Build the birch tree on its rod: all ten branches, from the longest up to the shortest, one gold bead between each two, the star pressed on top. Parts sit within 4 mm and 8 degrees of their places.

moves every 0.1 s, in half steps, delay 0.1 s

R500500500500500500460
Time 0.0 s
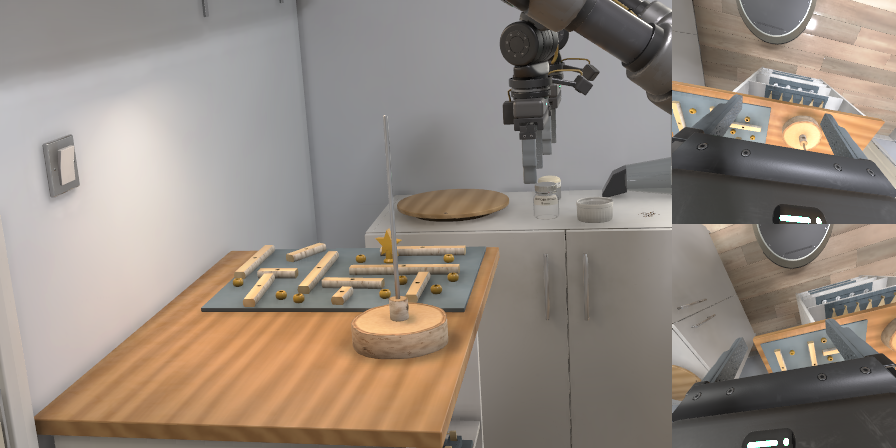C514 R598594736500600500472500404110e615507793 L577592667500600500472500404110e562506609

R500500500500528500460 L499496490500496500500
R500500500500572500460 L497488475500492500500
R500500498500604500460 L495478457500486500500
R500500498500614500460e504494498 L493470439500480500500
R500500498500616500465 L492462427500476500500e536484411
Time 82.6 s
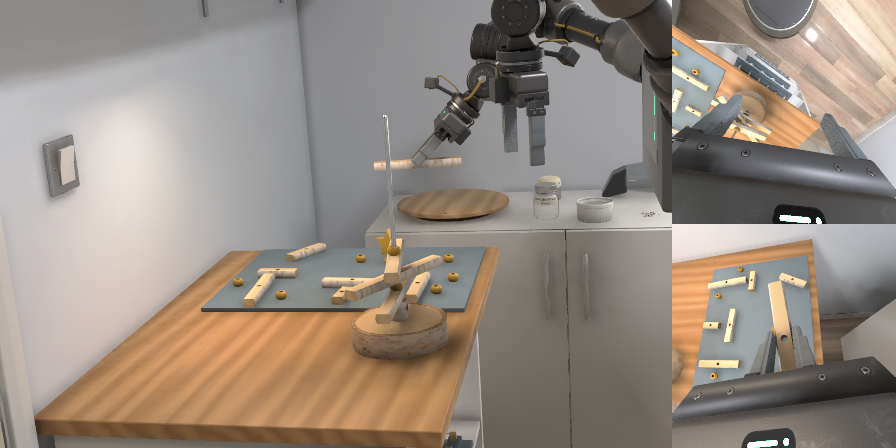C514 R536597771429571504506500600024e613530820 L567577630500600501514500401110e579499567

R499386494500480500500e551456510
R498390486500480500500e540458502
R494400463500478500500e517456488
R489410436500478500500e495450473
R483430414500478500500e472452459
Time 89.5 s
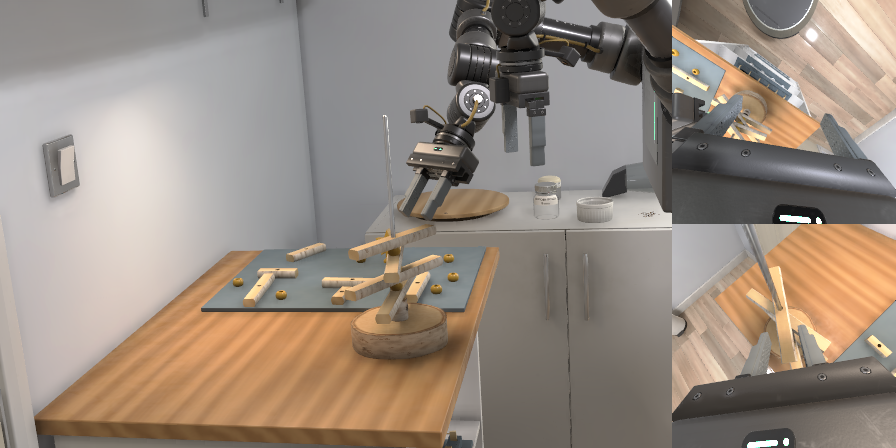C514 R530603666448571452432500573039e571530759 L567577630500600501514501401110e579499567

R547530606500490500500e527520618
R538538607500488498500e533536622
R533544606500488498500e539548621
R529552604500486498500e547558622
R527560598500486500500e550566608
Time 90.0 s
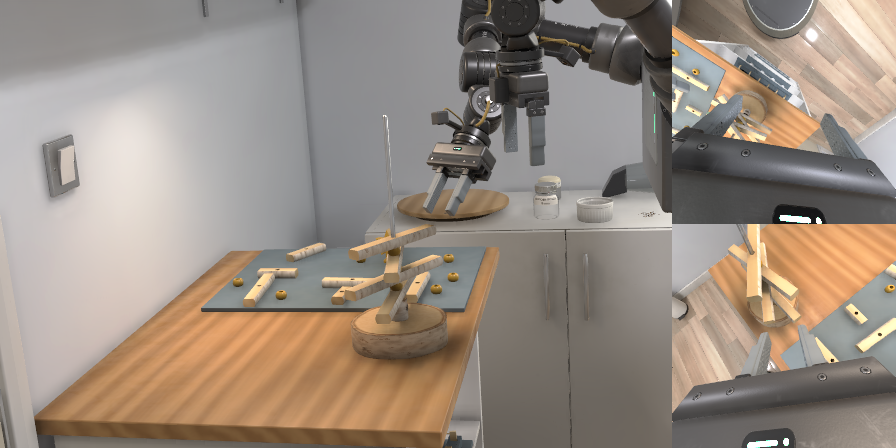C514 R539611690452571448426500567039e577536784 L567577630500600501514501401110e579499567

R526568593500488500500
R525576587500488500500
R523582581500488500500
R520580571500490500500
R516570558500494500500
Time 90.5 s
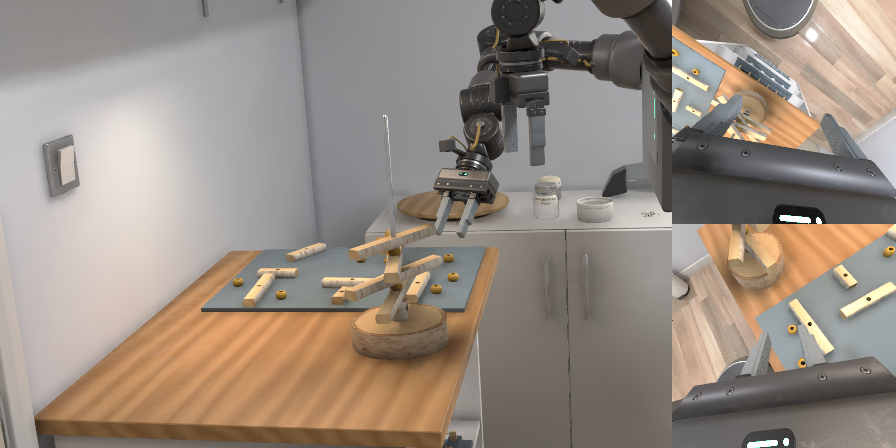C514 R546628713458571443419500559039e591554809 L567577630500600501514501401110e579499567

R512552540
R507534525e517516514
R503518512e506504505
Re502504500
hold
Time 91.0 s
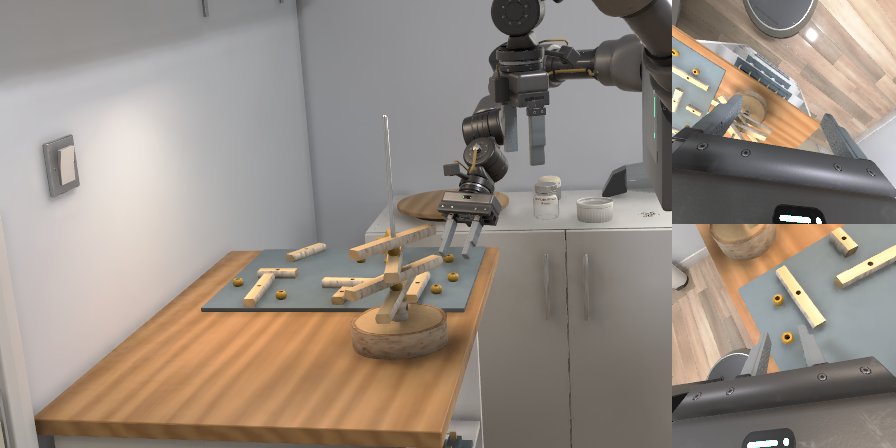C514 R548641723460570442417500556039e598563815 L567577630500600501514500401110e579499567

hold
hold
hold
R497514494
R493530487
R491540487
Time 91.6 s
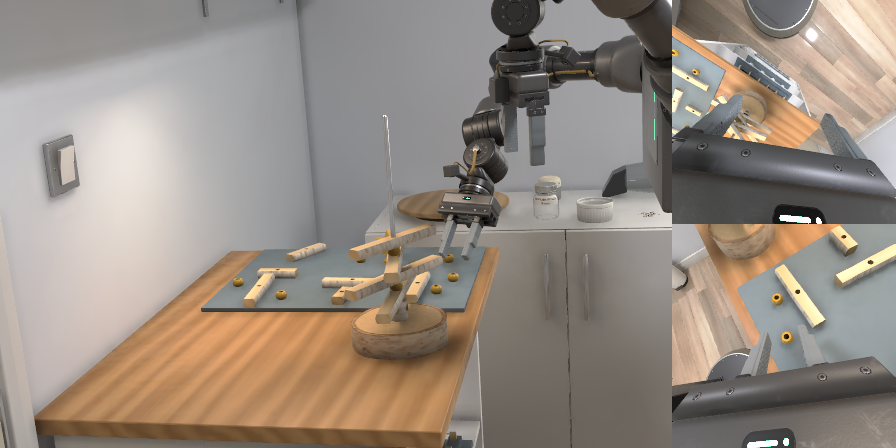C514 R548642722460571442418500557039e598564815 L567577630500600501514500401110e579499567

R491538489500498500500
R495530493
R498516496
R500506500
hold
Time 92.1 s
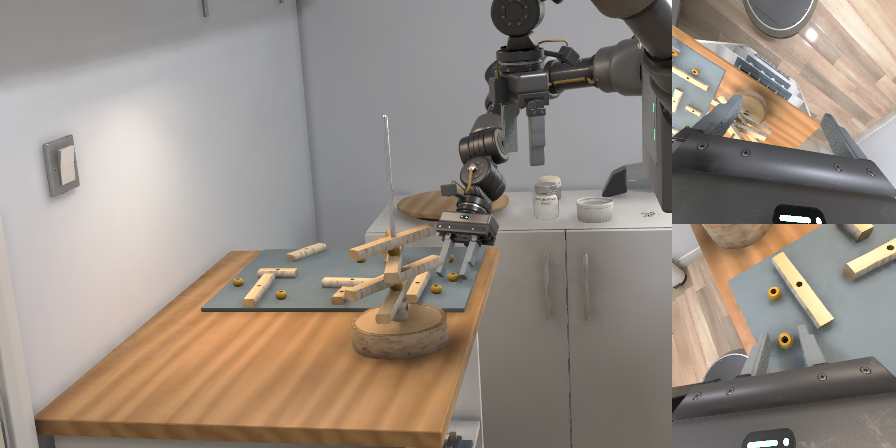C514 R546650720460571441417500556039e596571812 L567577630500600501514500401110e579499567

hold
R500500500500500500461
hold
hold
hold
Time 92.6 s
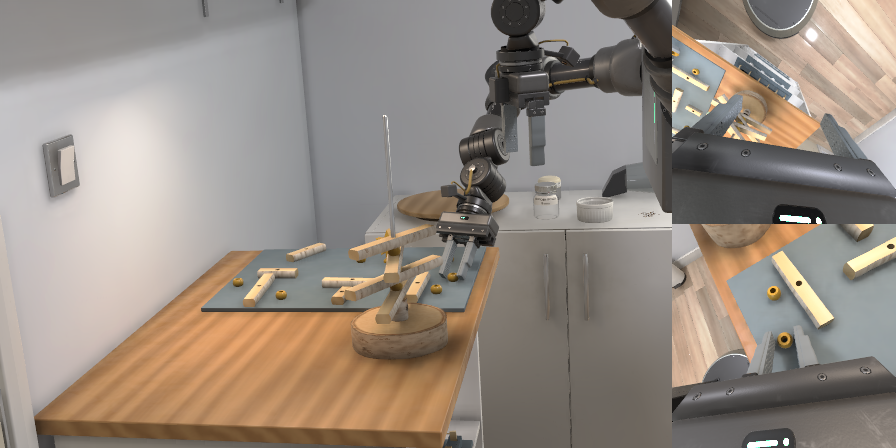C514 R546650720460571441417500556020e596571812 L567577630500600501514500401110e579499567

hold
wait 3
R500478500
R498452496
R491428487e489442495
R487416474
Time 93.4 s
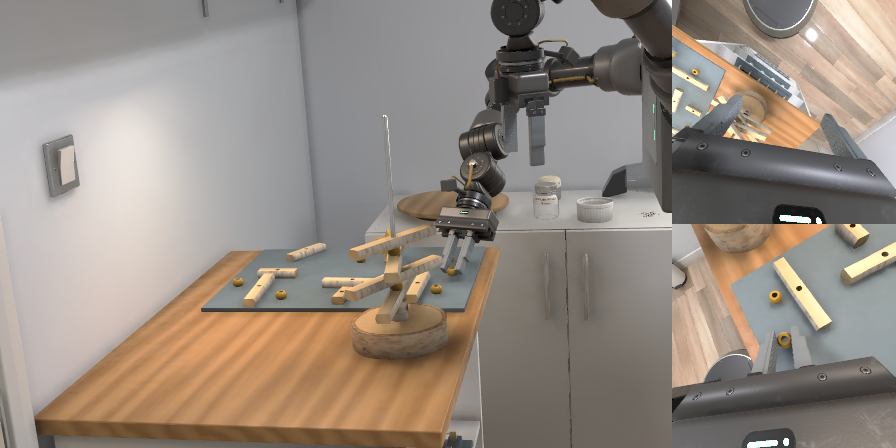C514 R546645720460570441417500556020e596568813 L567577630500600500514500401110e579499567

R480404460
R475402453
R471400449
R470400446500498500500e469418450
R470400444e474416447
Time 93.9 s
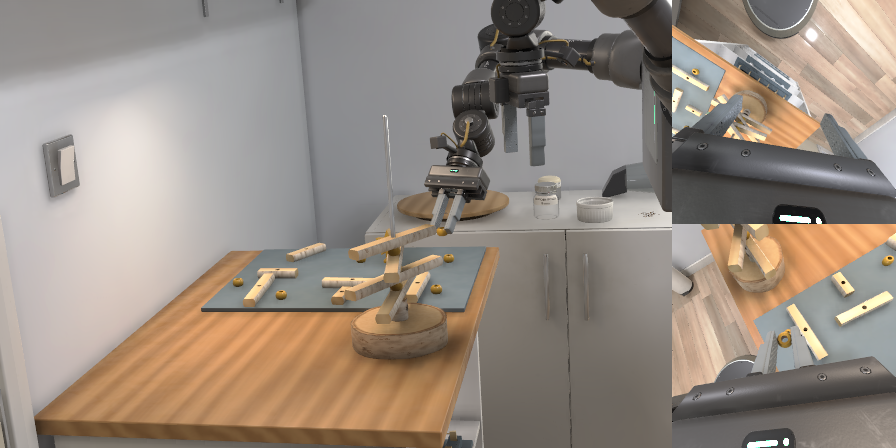C514 R541622710460570441417500556020e589550806 L567577630500600500514500401110e578499567

R470400444e480420447
R472402445
R470400446500498500500
R472400447
R472402447
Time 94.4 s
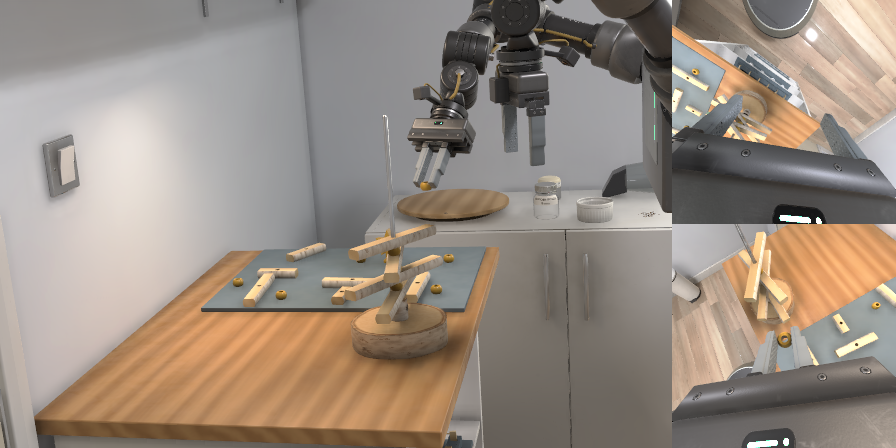C514 R533594695461571441416500555020e584527790 L567577630500600500514500401110e579499567

R472402445e496436441
R470402444e499438437
R468400440e499442434
R467408438500498500500e498452429
R463412434
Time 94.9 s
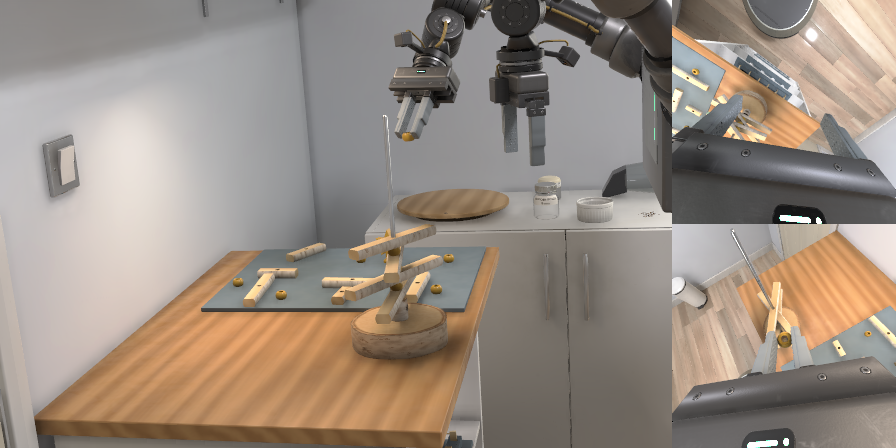C514 R525569680462571441416500554020e584512774 L567577630500600500514500401110e579499567

R462422429
R463444434
R467464438
R475486457
R485496474
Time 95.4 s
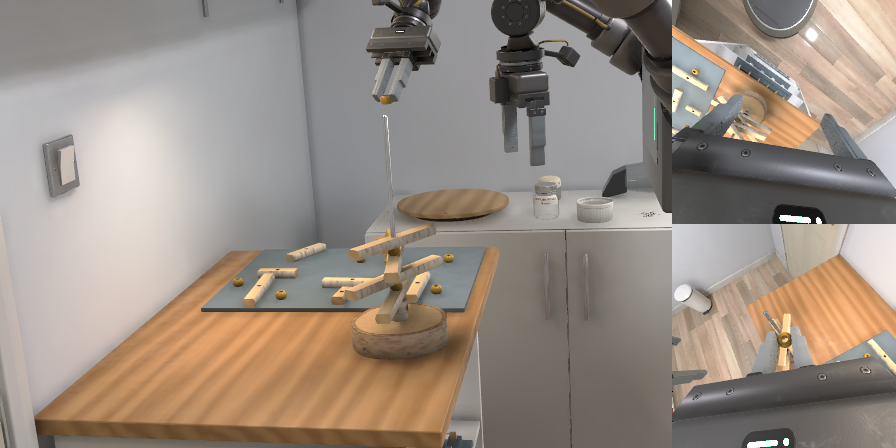C514 R516554663463571441416500553020e582507754 L567577630500600501514500401110e579499567

R493500489
hold
hold
hold
hold
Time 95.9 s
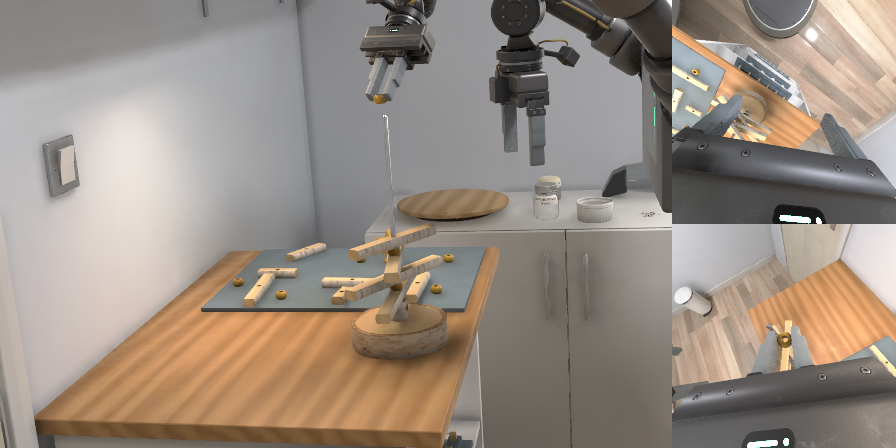C514 R515554661462571440416500554020e581508752 L567577630500600500514500401110e579499567

R500500486
R501500470
R505500456
R505502452
R502508462
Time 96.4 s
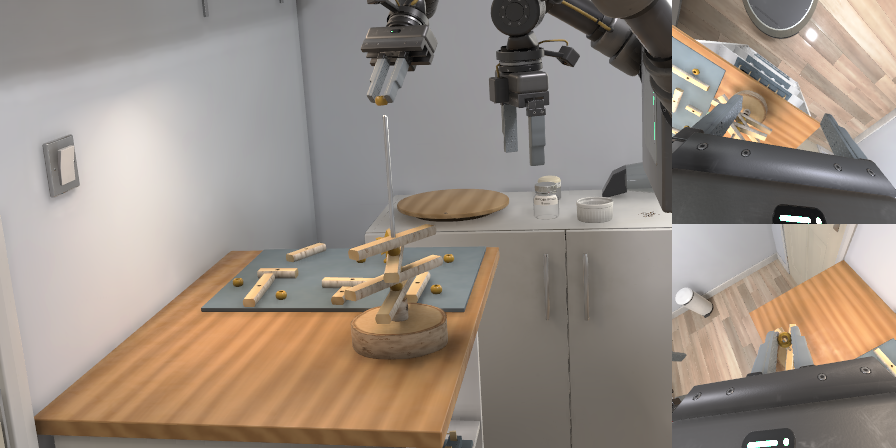C514 R516554653462571440416500554020e580508746 L567577630500600501514500401110e579499567

R501516476
R501520492
R502524500
R500532502
R500542500
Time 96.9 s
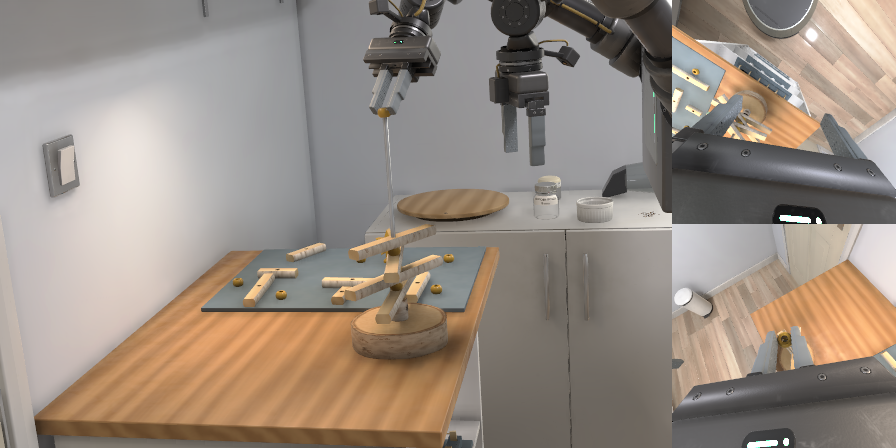C514 R516560650462571440416500554020e579511744 L567577630500600500514500401110e579499567

R500558500
R500572500
R500588502
R500596502e477548508
R500602502
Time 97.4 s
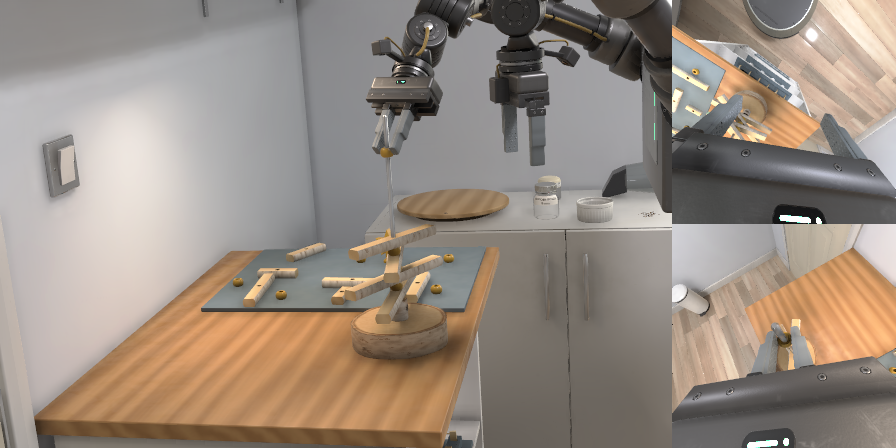C514 R516576650462571440416500554020e574518745 L567577630500600501514501401110e579499567

R500600500
R500596500
R502588500
R502572500
R502554500
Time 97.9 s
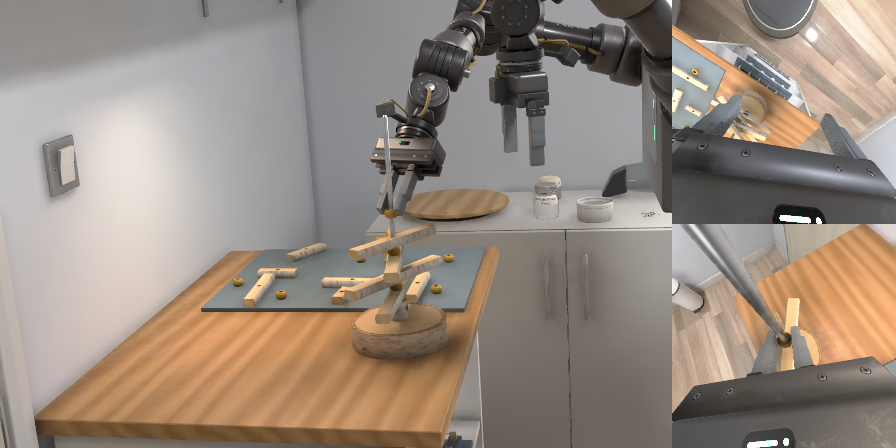C514 R516602650462571440416500554020e568535746 L567577630500600501514500401110e579499567

R500534500
R500518500
hold
R502502500
hold
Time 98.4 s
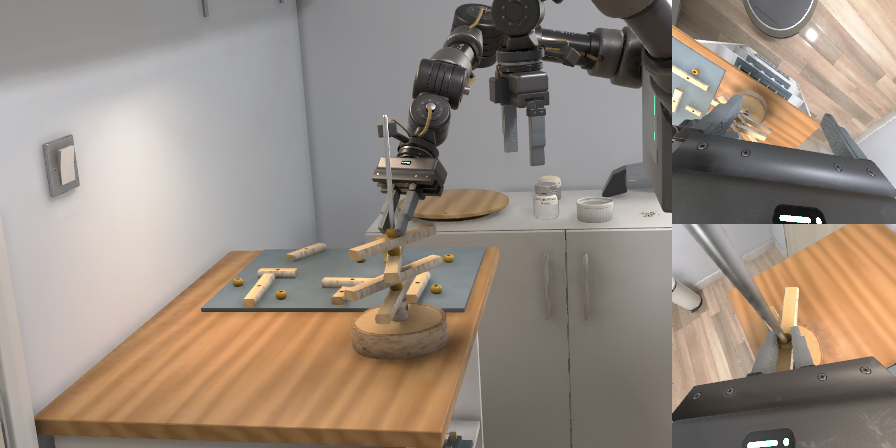C514 R516607650462571440416500554020e567539746 L567577630500600501514500401110e579499567

hold
R500502500500500500519
hold
hold
hold
hold
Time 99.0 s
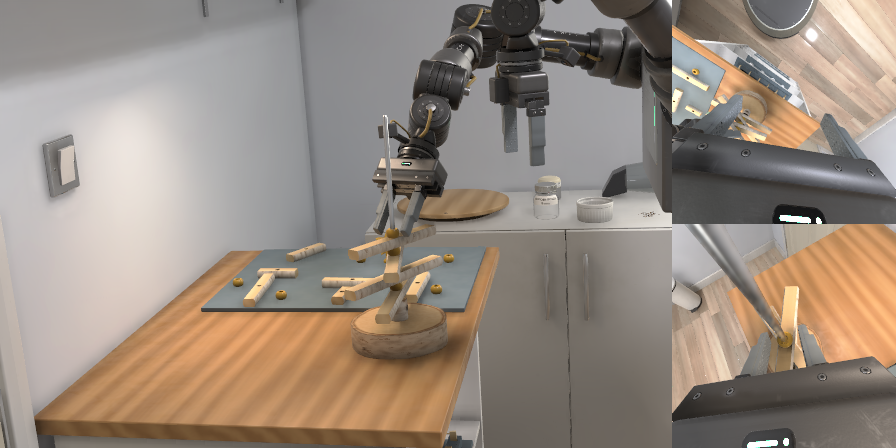C514 R516607650462571440416500554039e567539746 L567577630500600501514500401110e579499567

hold
R505492507
R512480517
R514474540
R511478564
R505490585500498500500e514486574
R493506600e517496584
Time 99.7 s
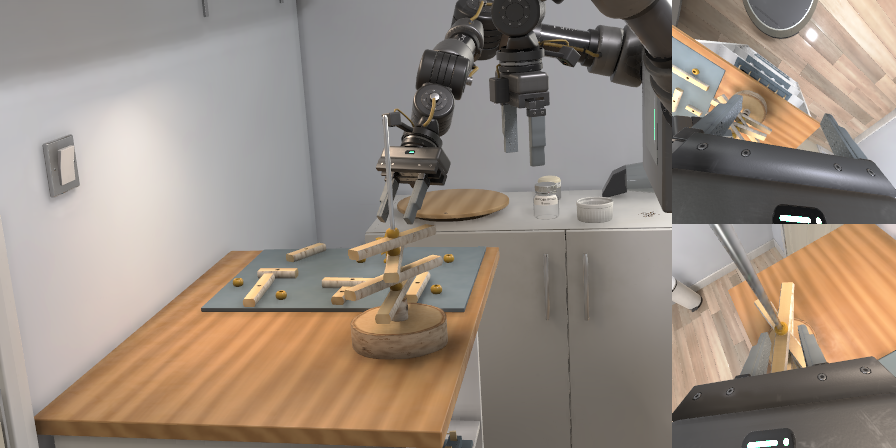C514 R518603659462570440416500554039e569535758 L567577630500600501514501401110e579499567

R484518609500496498500e518510589
R482524611e521518587
R482526613500496500500e523518581
R482526611500496500500
R480524610
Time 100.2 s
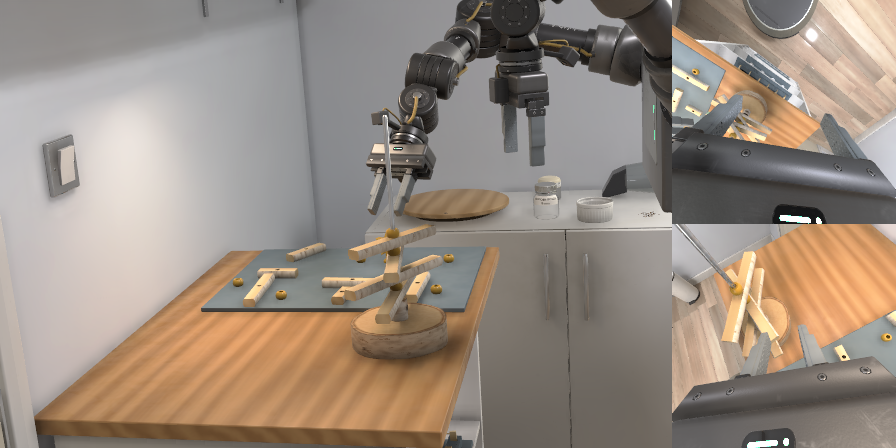C514 R514607684463571439414500552039e574537776 L567577630500600501514501401110e579499567

R480526610500496500500
R480526612
R480526610500496500500
R480524610
R482524609500496500500
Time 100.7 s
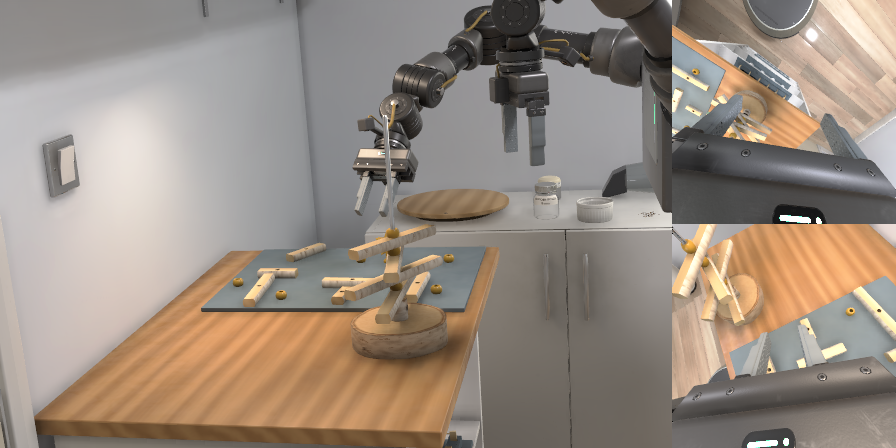C514 R508614716466570438413500548039e582544795 L567577630500600501514501401110e579499567

R482526611
R480526610500496500500
R480526612
R482526609500496500500
R482526611
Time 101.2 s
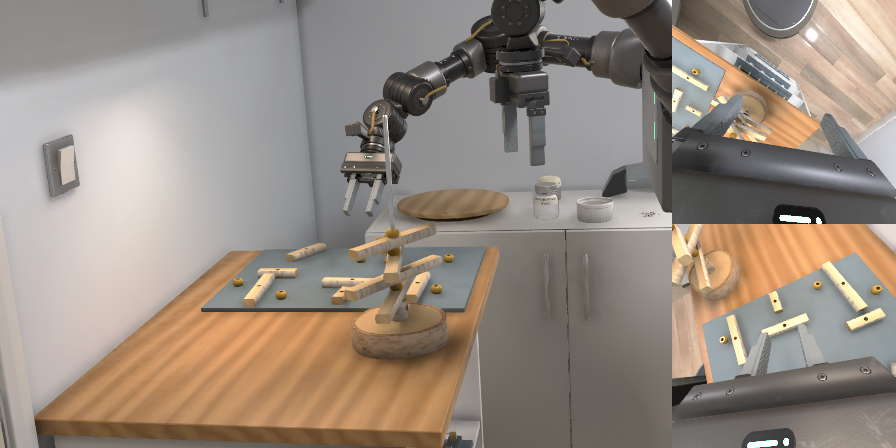C514 R503621744467570437411500546039e587550803 L567577630500600501514501401110e579499567

R480524610502498500500
R480524604502498500500
R482520591500498500500
R486518571
R490512551
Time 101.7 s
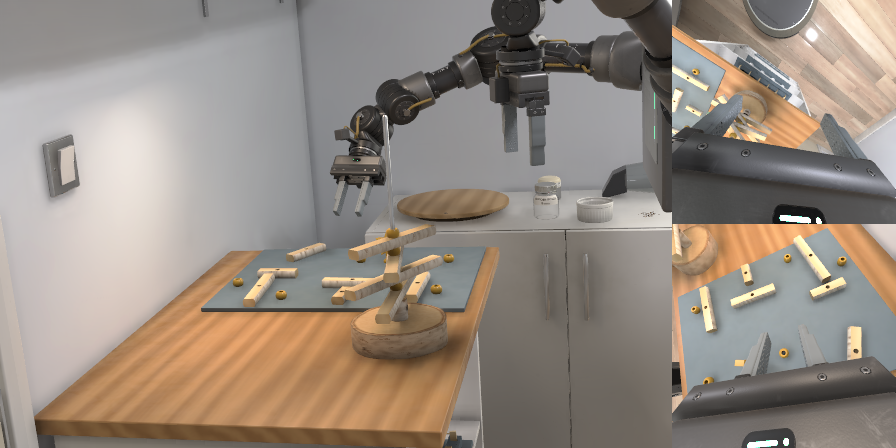C514 R498627770469570436410500544039e585557802 L567577630500600501514500401110e579499567

R495508530
R499500512
R500500502
hold
hold
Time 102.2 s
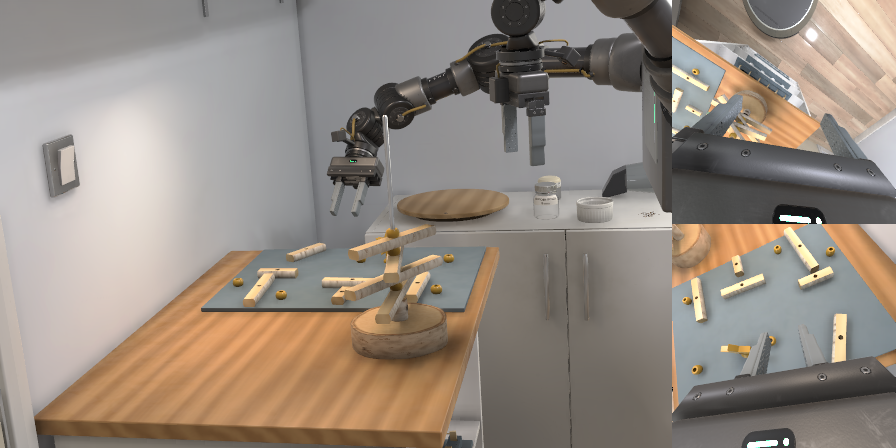C514 R497628775469571436410500544039e584559801 L567577630500600501514500401110e579499567

B501500501
B506500510
B515500527
R496500496 B525501546
R491504493 L492504495 B532502560
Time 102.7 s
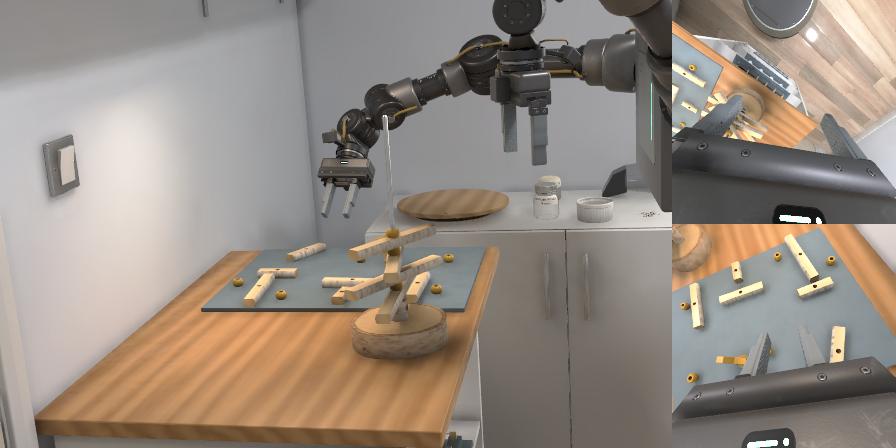C514 R486628766473570434407500538039e571558796 L566577625500600500521500402110e581499563

B536502565
B536502564
B530502554
B522501542
B512501521
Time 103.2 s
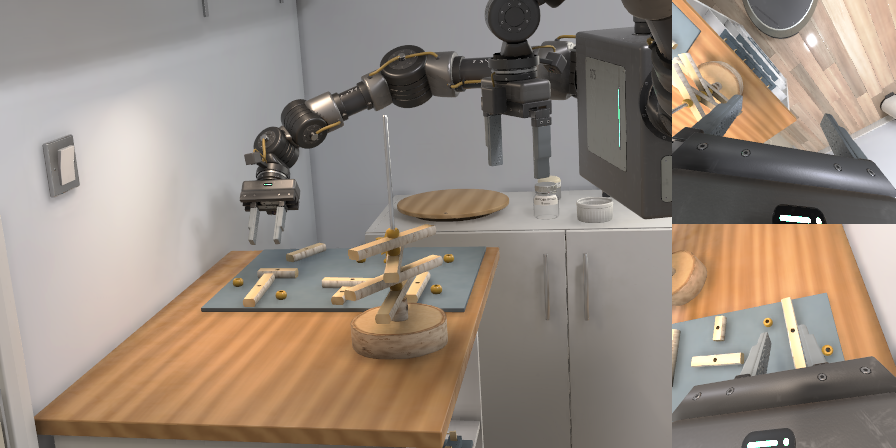C514 R454629728488571430402500518039e532559776 L561578607500600501540501409110e590499550

R506496505
R505496509 L504496504
hold
L500500502
hold
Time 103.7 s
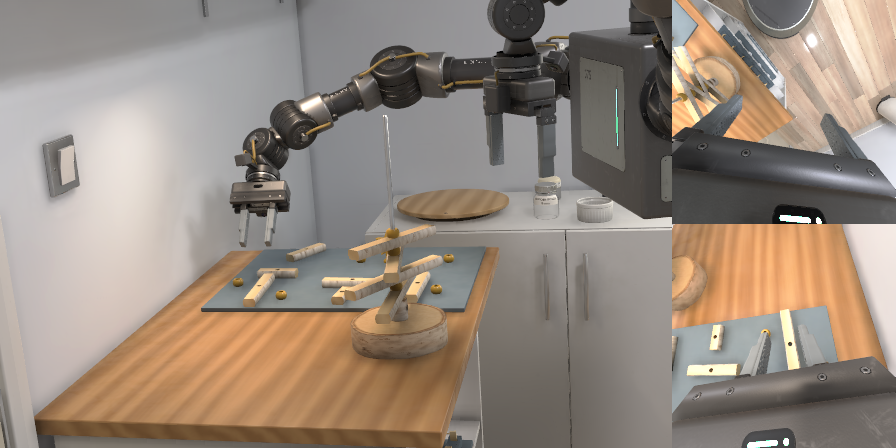C514 R454628727488570430401500517039e530558775 L561577606500600500541500409110e590499549

hold
hold
hold
R502516502
R502534502
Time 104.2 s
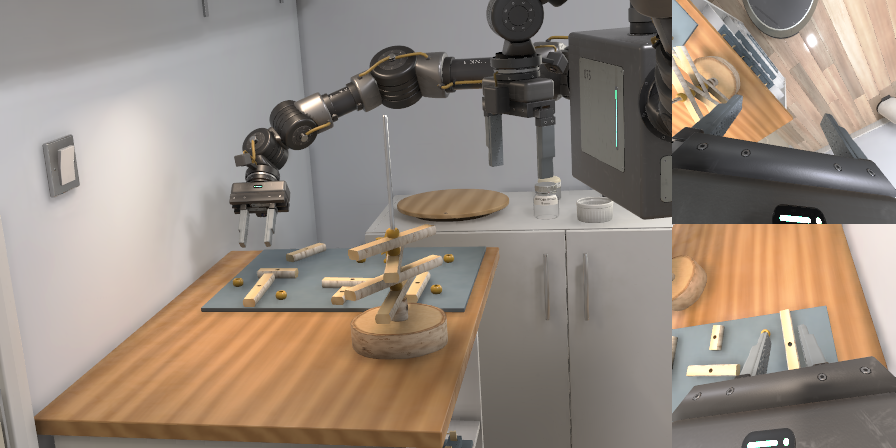C514 R453628727488570430401500517039e530558775 L561577606500600501541500409110e590499550

R502550502
R502552504
R502544504
R502528502
R502512500
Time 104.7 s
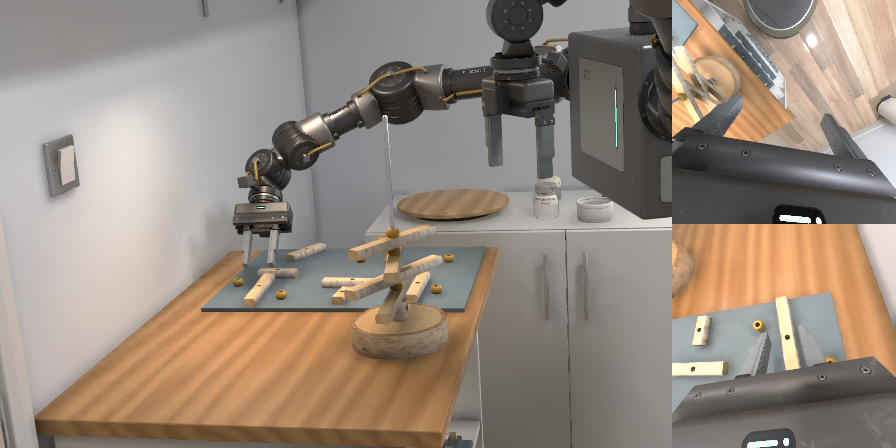C514 R454640728488570430401500517039e530567773 L561577606500600501541500409110e590499550

hold
R500500502
hold
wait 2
R499514492500502500500
R496530485
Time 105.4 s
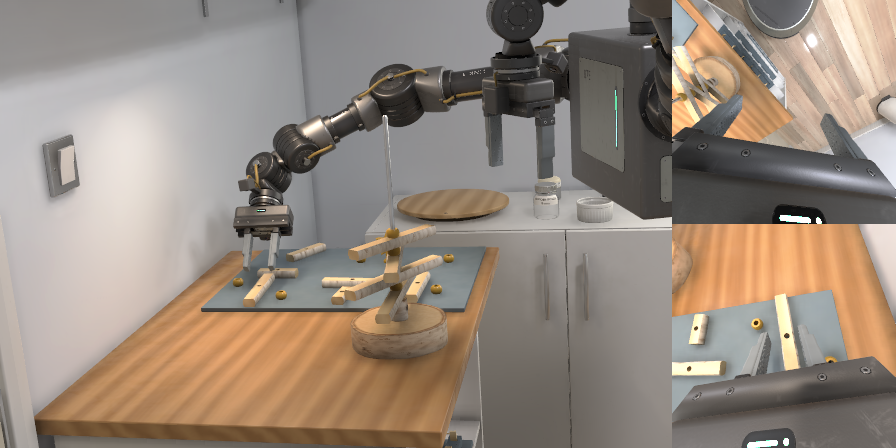C514 R454641727488570430402500518039e530568773 L561577606500600501541500409110e590499550

R496540483
R495540487
R499530492
R500518496
R500506500
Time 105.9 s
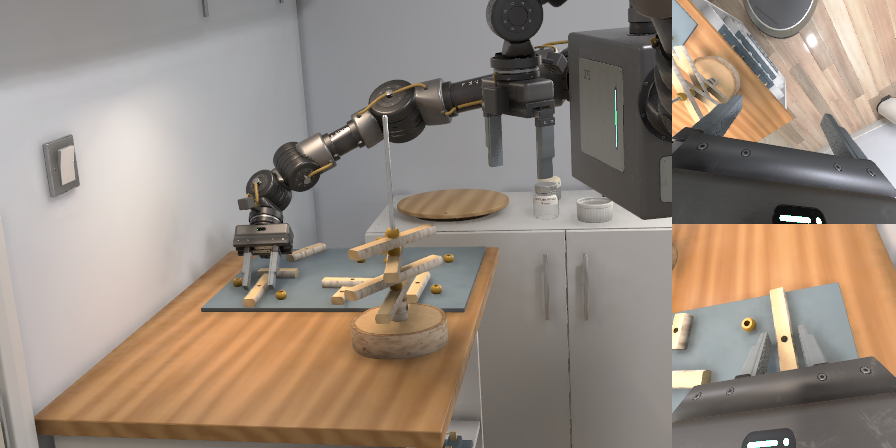C514 R453649725488570430402500518039e529575768 L561577606500600501541500409110e590499550

hold
R500500500
R500500500500500500461
hold
hold
